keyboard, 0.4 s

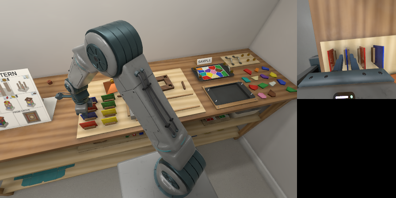R -341 614 383, -19 98 -4, -22 0 97, 21. Camera 682, 0 78 62, 100 0 0

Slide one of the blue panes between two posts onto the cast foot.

> x21
